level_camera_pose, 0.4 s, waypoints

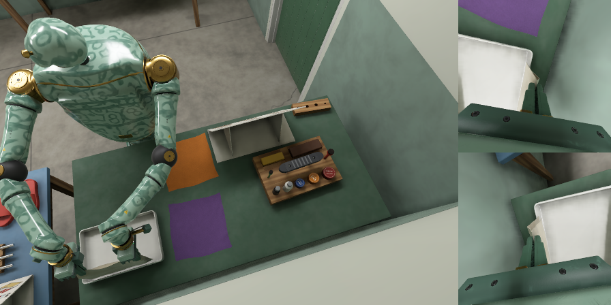R -547 1042 -35, 10 92 -37, -26 38 89, 2. L -349 1040 17, 10 92 -37, 25 -39 -89, 3. Base. Camera 2000, 0 92 39, 100 0 0
R363761241510592463474538589002 L413760254510592463525461411003 B500500500

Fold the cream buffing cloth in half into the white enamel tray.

R363766241511591460475542587000 L413765254511591459525458413006
